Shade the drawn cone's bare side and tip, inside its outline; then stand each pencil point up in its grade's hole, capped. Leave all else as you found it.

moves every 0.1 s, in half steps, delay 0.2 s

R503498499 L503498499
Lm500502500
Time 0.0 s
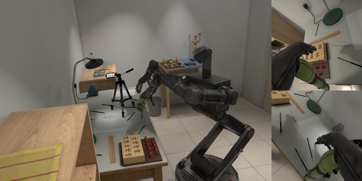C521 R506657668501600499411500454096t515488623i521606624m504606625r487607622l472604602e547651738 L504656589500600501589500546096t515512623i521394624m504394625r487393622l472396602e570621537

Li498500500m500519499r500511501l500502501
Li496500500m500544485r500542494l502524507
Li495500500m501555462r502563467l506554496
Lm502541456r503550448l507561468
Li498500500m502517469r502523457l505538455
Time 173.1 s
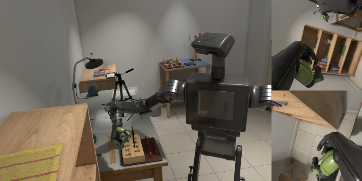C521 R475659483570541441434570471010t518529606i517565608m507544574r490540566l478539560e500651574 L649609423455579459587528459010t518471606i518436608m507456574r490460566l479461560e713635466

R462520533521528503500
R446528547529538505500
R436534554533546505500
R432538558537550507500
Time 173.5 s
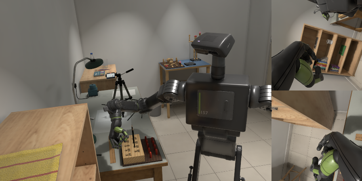C521 R468663490558551436430571493010t518529606i517565608m507544574r490540566l478539560e502649577 L649609423455579459587528459010t518471606i518436608m507456574r490460566l479461560e713635466

R429540559539550507500
R430540557539550506500
R430538557539550506500
R428538557539550507500
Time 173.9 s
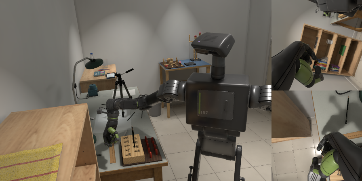C521 R452673503531571437433564538010t518529606i517565608m507544574r490540566l478539560e500644579 L649609423455579459587528459010t518471606i518436608m507456574r490460566l479461560e713635466

R428538557539550507500
R428540557539550507500e457466484
R429540555539552507500e451464477
R429538555539552507500e447466468
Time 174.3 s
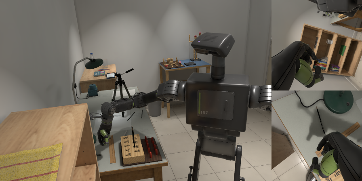C521 R438681516509586450450548572010t518529606i517565608m507544574r490540566l478539560e495640578 L649609423455579459587528459010t518471606i518436608m507456574r490460566l479461560e713635466

R430538553539550507500
R431538551537548507500
R434536550535546506500
R444532542528538507500
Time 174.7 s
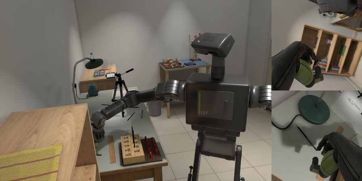C521 R420692531490598480485518597010t518529606i517565608m507544574r490540566l478539560e480631569 L649609423455579459587528459010t518471606i518436608m507456574r490460566l479461560e713635466

R459526534522528506500
R466526533518524504500
R474530527514520502500
R483536516510514503500
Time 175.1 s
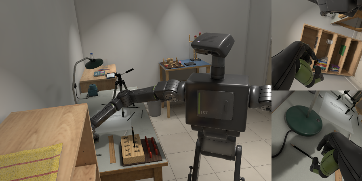C521 R411699538485599499506502600010t518529606i517565608m507544574r490540566l478539560e473626559 L649609423455579459587528459010t518471606i518436608m507456574r490460566l479461560e713635466

R493528505506506501500
hold
R501500498
hold
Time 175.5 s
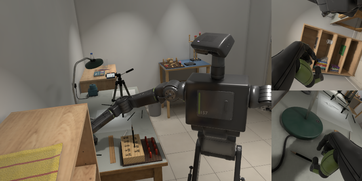C521 R408705542485599507514495599010t518529606i517565608m507544574r490540566l478539560e471633551 L649609423455579459587528459010t518471606i518436608m507456574r490460566l479461560e713635466

hold
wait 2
R501496498
hold
R501496498
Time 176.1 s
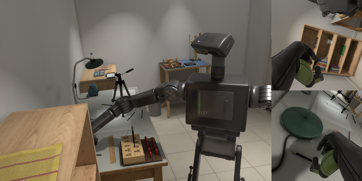C521 R408705541485599507514495599010t518529606i517565608m507544574r490540566l478539560e472633552 L649609423455579459587528459010t518471606i518436608m507456574r490460566l479461560e713635466

hold
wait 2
R497502496
R495504496
R494506495
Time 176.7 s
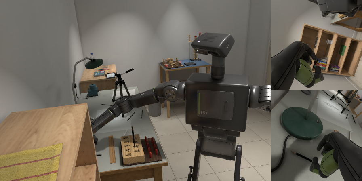C521 R408705541484599507514495599010t518529606i517565608m507544574r490540566l478539560e471633551 L649609423455579459587528459010t518471606i518436608m507456574r490460566l479461560e713635466

R494506495
R495506493
R495506493
R495506493
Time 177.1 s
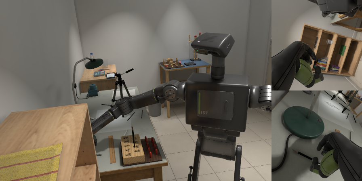C521 R406707540485599507514495599010t518529606i517565608m507544574r490540566l478539560e471636549 L649609423455579459587528459010t518471606i518436608m507456574r490460566l479461560e713635466

R494504495
R495506496
R499508497
R501508498
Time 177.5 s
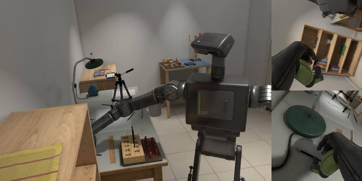C521 R405708539485599507513495599010t518529606i517565608m507544574r490540566l478539560e471638546 L649609423455579459587528459010t518471606i518436608m507456574r490460566l479461560e713635466

R500508500
R500508500
R501508498
R501508498
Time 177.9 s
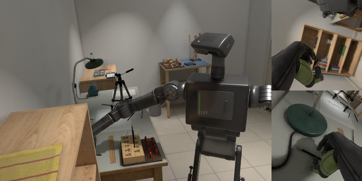C521 R405710539485599507513495599010t518529606i517565608m507544574r490540566l478539560e471639545 L649609423455579459587528459010t518471606i518436608m507456574r490460566l479461560e713635466

R501508498
R500508500
R500508500
R501506498
